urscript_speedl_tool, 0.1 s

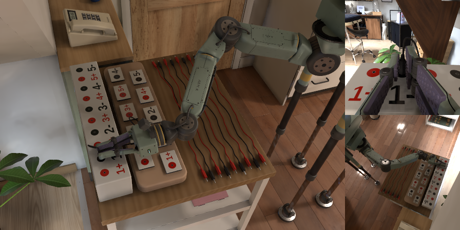R -163 796 561, -94 10 -32, -32 -3 95, 10. Base. Camera 920, 3 75 66, 100 -4 0

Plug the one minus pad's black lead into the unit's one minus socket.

speedl(in_tool([-0.026, 0.000, 0.003, 0.00, 0.00, 0.00]), a=5)
rq_move(254)
set_base([0.000, 0.000, 0.00])
